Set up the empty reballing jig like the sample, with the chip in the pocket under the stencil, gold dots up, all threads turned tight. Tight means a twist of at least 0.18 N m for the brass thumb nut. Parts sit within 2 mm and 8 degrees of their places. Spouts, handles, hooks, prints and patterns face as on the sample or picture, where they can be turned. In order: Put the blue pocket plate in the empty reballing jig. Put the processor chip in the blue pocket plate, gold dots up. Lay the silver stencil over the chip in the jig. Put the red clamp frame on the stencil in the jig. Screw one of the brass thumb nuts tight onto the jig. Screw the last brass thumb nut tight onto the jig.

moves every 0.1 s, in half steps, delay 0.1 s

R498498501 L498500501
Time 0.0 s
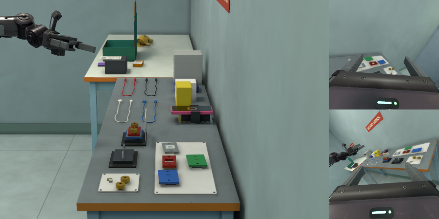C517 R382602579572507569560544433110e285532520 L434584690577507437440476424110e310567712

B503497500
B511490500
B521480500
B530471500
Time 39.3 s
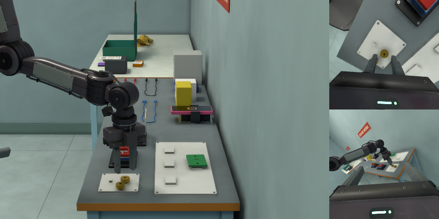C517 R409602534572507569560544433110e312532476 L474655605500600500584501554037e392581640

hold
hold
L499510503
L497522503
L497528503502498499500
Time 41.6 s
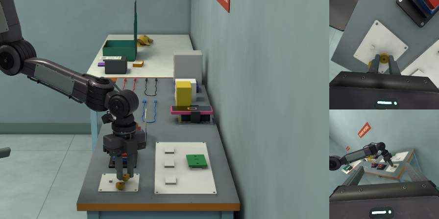C517 R409602534572507569560544433110e312532476 L474660606500600500583500556023e394581640

L494474546498442501500
L494484555500426500500
L495488557500418500500
L495490557500416500500
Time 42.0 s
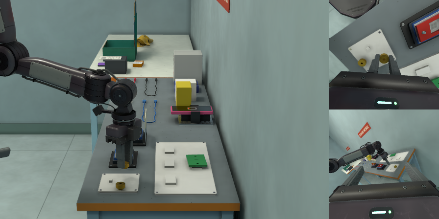C517 R409602534572507569560544433110e312532476 L473655616500600500548500588023e388582641

L495488557500418500500
L494488560500418500500
L494488560500418500500
L493488558500418500500
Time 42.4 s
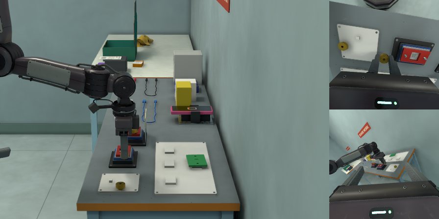C517 R409602534572507569560544433110e312532476 L472653630500600499478501598023e384583640

L495490557501418502500
L495490557501418502500
L496488559500418500500e515498493
L494488560500418500500
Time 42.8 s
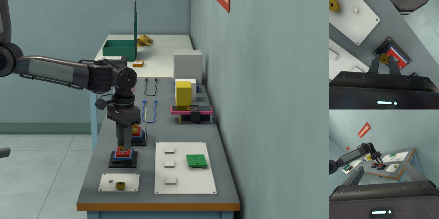C517 R409602534572507569560544433110e312532476 L471651641500600500430500571023e385583640

L493490558500418500500
L495492557501422502500
L496504550501440502500
L496516541500462500500
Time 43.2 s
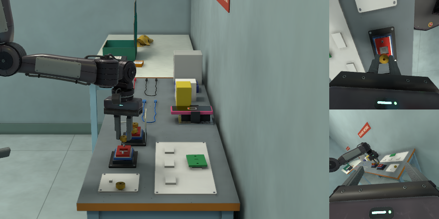C517 R409602534572507569560544433110e312532476 L470649653500600499402500519023e388582639

L497518523502482499500
L497514508
L499508503
L498502501
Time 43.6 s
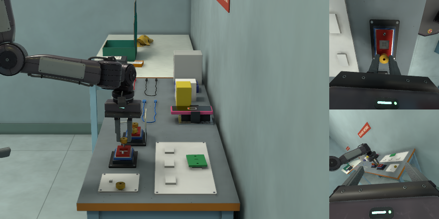C517 R409602534572507569560544433110e312532476 L469653657500600500400500507023e390582636

hold
hold
L499502503497500499500
L501504502
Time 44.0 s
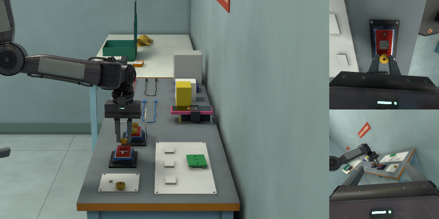C517 R409602534572507569560544433110e312532476 L469653657500600500400500507023e390581636

L500504500
L498506501
L499506503
L499506503500502500500
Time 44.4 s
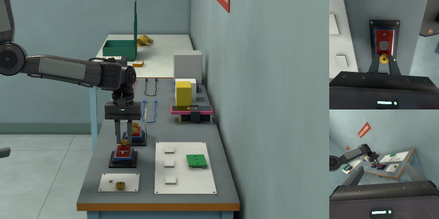C517 R409602534572507569560544433110e312532476 L470654657500600499400500507023e391581635

L499506503500514500500
L499506503500530500500
L500506504500564500500
L500506504500594500500
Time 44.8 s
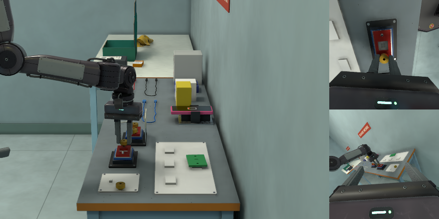C517 R409602534572507569560544433110e312532476 L470654657500600499405500532023e389582637

L501506502499608498500
L501506502501610497500
L501506502501610497500
L501506502499610498500
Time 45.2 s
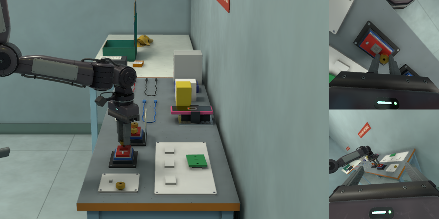C517 R409602534572507569560544433110e312532476 L470654657500600499449501586023e385583641

L501506502500612500500
L501506502501612497500
L501506502499610498500
L501506502499610498500
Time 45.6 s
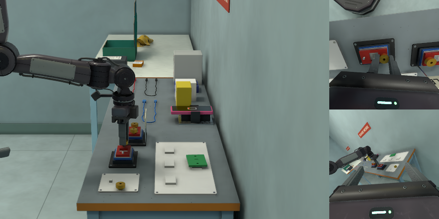C517 R409602534572507569560544433110e312532476 L470654657500600499529501596023e382583645

L500506500501612497500
L500506500501612497500
L500506500499610498500
L500506500499610498500
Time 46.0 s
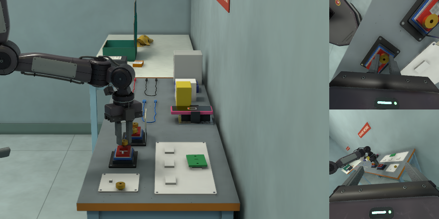C517 R409602534572507569560544433110e312532476 L470654657500600499590501544023e382583650

L500506500499610498500
L498506501499610498500
L498506501499612498500
L498506501499612498500e517492538
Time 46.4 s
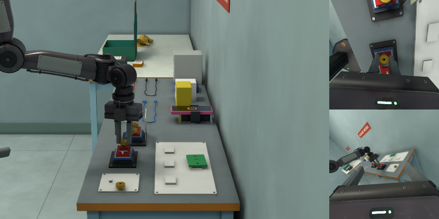C517 R409602534572507569560544433110e312532476 L470654657499600499589500454023e386582657

L498506501499610498500
L498506501499610498500
L498506501499610498500e523482556
L498506501499612498500
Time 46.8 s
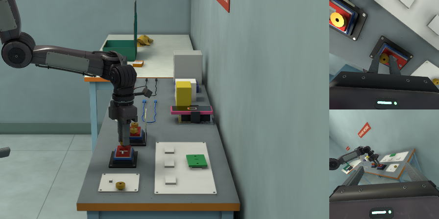C517 R409602534572507569560544433110e312532476 L470654657499600500527500404023e391579666

L498506501499612498500e523476557
L499506503499610498500
L499506503499610498500e522472549
L499506503499610498500
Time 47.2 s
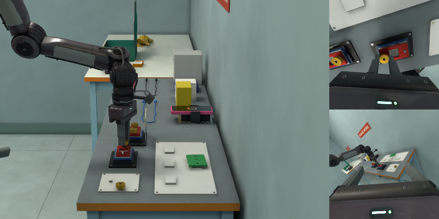C517 R409602534572507569560544433110e312532476 L470654657500600500447500415023e397574678

L499506503499610498500
L501506502499606498500e535458550
L499506503500582500500e537458543
L499506503500556500500e529464531
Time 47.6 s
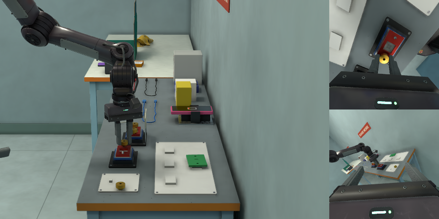C517 R409602534572507569560544433110e312532476 L470654657500600499405500468023e402567685

L499506503500546500500e524470524
L501506502500544500500e528466523
L501504502499542498500e540452526
L499506503499528498500e533458520
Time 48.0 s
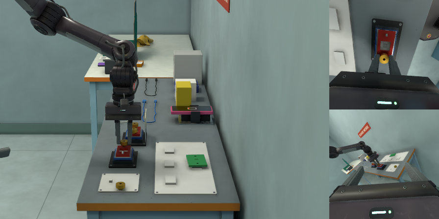C517 R409602534572507569560544433110e312532476 L470654657500600499400500502023e408560691

hold
hold
hold
L499506503502500499511
hold
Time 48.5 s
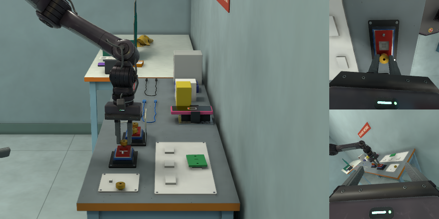C517 R409602534572507569560544433110e312532476 L470654657500600499400500510023e412554694

hold
hold
L496498502500496500500
L496492502500484500500
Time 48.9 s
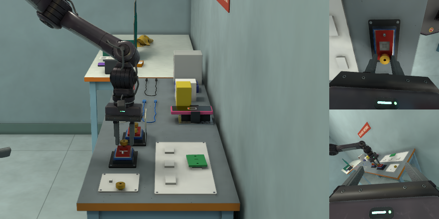C517 R409602535572507569560544433110e312532476 L470655657500600500400500510034e412555694

L496490500500460500500
L497494499500426500500
L500498500500402500500
L498500501500394500500
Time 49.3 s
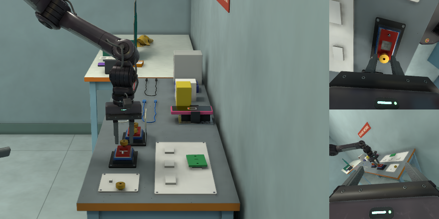C517 R409602535572507569560544433110e312532476 L470654657500600499402500478034e411556694

L497500499500392500500
L498500501500392500500e479528483
L498498501500392500500
L498498501500392500500
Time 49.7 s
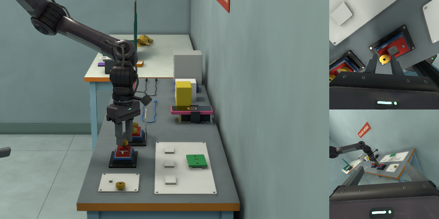C517 R409602535572507569560544433110e312532476 L470654657500600499458499409034e406562690

L500500500500392500500
L498500501500392500500e480528474
L498500501500392500500
L497500499501394502500
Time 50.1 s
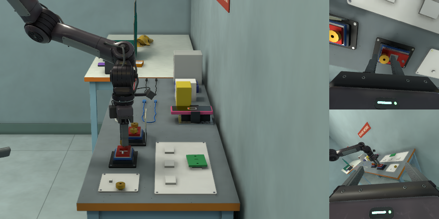C517 R409602535572507569560544433110e312532476 L470654657500600499538499408034e401568686

L498500501501394502500e482528464
L498498501500392500500
L498498501500392500500
L498498501500392500500
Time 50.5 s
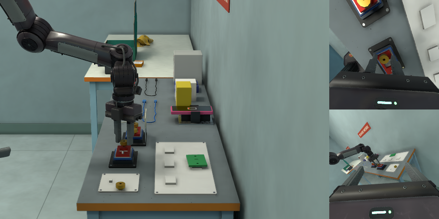C517 R409602535572507569560544433110e312532476 L470654657500600499589500455034e398572680

L498500501500392500500e475528450
L498500501500392500500
L497500499500392500500
L500498500500394500500
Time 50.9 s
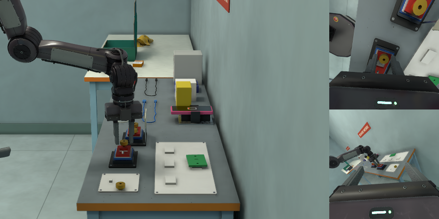C517 R409602534572507569560544433110e312532476 L470654657500600499589500545034e391579667

L498500501501394502500
L498500501501394502500
L500498500500394500500
L499498503500394500500
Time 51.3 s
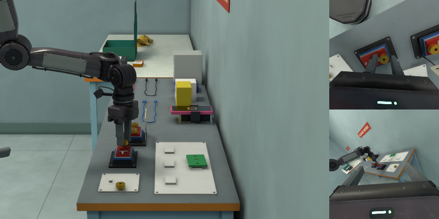C517 R409602534572507569560544433110e312532476 L470654657500600499528501596034e386582657

L498500501500394500500
L498500501500394500500
L498498501500392500500
L501498502500392500500
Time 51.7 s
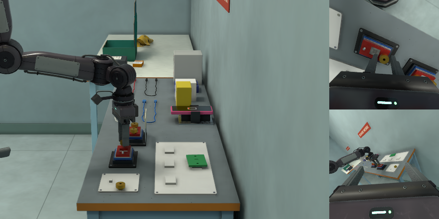C517 R409602534572507569560544433110e312532476 L469654657500600499458501591034e383583652

L501500502501394502500
L501500502501394502500
L499498503502410499500
L498498501502452499500
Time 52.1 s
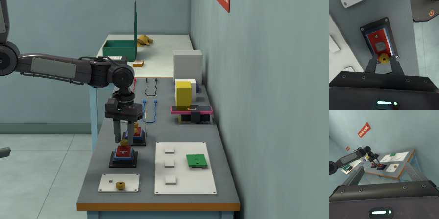C517 R409602534572507569560544433110e312532476 L470654657500600499403500523034e381583646

hold
L499500503500500500500
hold
L499500503500502500466
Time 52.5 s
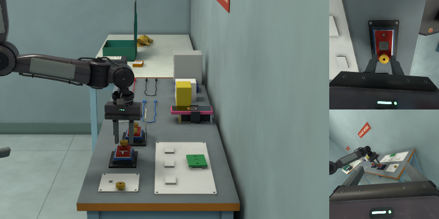C517 R409602534572507569560544433110e312532476 L470654657500600499400500510034e381583646

hold
hold
hold
hold
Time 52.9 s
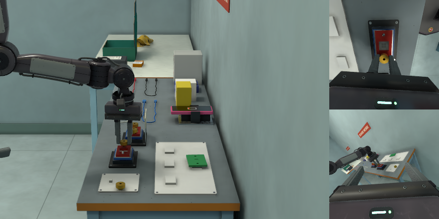C517 R409602534572507569560544433110e312532476 L470654657500600500401500510024e381583646

hold
L499498503500504500500
L499498503500516500500
L499498503499540498500
L499498503499574498500
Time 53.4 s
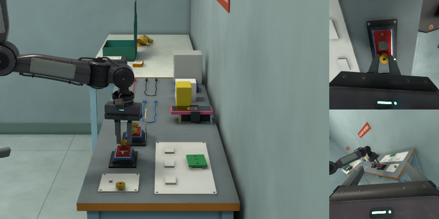C517 R409602534572507569560544433110e312532476 L470654657500600499402500520023e381583647

L499498503502598499500
L499498503502606499500
L499498503499610498500
L499498503499610498500e516496530
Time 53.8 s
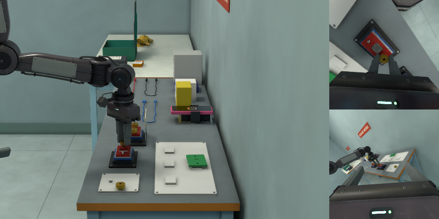C517 R409602534572507569560544433110e312532476 L470654657500600500440500580023e382583650

L499498503502610499500
L499498503502610499500
L499498503499608498500
L499498503500608500500
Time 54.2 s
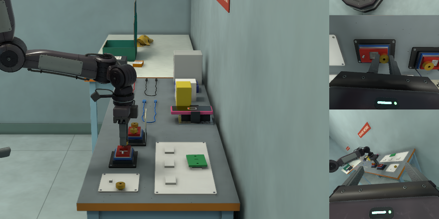C517 R409602534572507569560544433110e312532476 L470654657500600500518501598023e385582656

L499498503502610499500
L499498503501610497500
L499498503501610497500
L499498503502610499500
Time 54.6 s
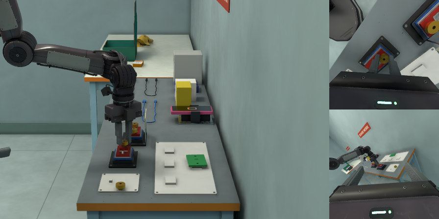C517 R409602534572507569560544433110e312532476 L470654657500600499590500544023e392578669

L499498503502608499500
L499498503500610500500
L499498503500610500500e525474541
L499498503501608497500
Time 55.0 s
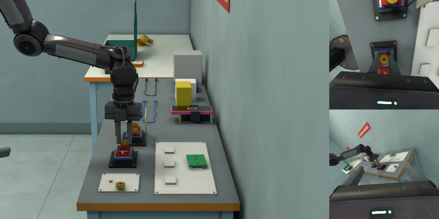C517 R409602534572507569560544433110e312532476 L470654657500600500593500464023e398572679

L499498503501608497500
L499498503499608498500
L499498503500610500500e522474525
L499498503500610500500
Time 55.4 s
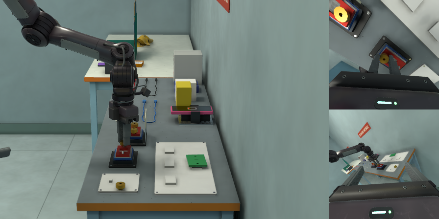C517 R409602534572507569560544433110e312532476 L470654657500600500546500411023e401568685

L499498503499610498500
L499498503499608498500
L499498503500608500500
L499498503500608500500e518480512
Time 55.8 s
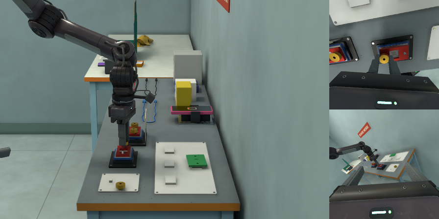C517 R409602534572507569560544433110e312532476 L470654657500600500466500406023e406562690

L499498503499608498500
L499498503501608497500
L499498503502610499500
L499498503500610500500
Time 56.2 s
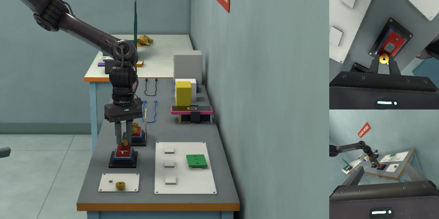C517 R409602534572507569560544433110e312532476 L470654657500600500408500462023e410557693

L499498503500590500500
L499498503502548499500
hold
L499498503500502500500
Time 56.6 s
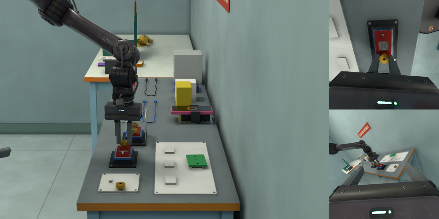C517 R409602534572507569560544433110e312532476 L470655657500600500401500513023e413553695

hold
hold
L499498503500498500511
hold
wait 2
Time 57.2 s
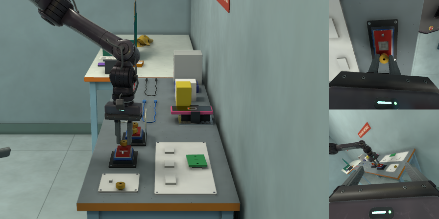C517 R409602534572507569560544433110e312532476 L470655657500600499401500513024e413553695

hold
hold
L497500499500496500500
L497500499500484500500
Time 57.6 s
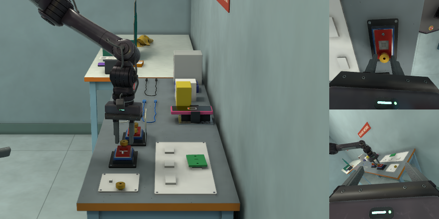C517 R409602535572507569560544433110e312532476 L470654657500600500401500513034e413553695

L497500499500462500500
L498498501500428500500
L498498501500404500500e483522490
L497498499500394500500
